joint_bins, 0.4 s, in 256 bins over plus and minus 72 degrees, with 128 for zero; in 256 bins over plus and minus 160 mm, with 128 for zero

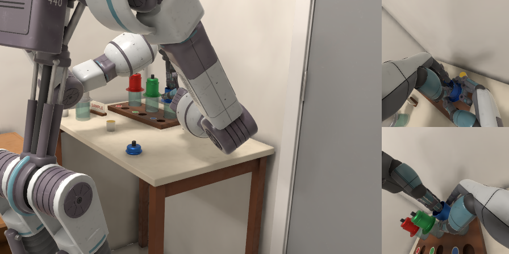R joints 48 12 -59 76 -27 -20 146, 797 211 113, 33 91 -25, 94 -34 0, 30, tips 22 22 153, 23 90 155, 9 56 79. L joints 47 16 -24 92 -2 -96 53, 795 214 160, 0 -2 -100, -81 -58 1, 11, tips 22 -43 153, 33 -75 154, 9 -74 154. Torso joints 542. Base. Camera -803 -813 581, 82 48 -30, 51 -86 4

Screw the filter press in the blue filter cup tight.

128 128 128 128 128 128 128 32 128 128 128 128 128 128 128 128 128 128 127 128 128 127 127 130 29 128 128 128 128 128 128 128 128 128 128 128 128 128
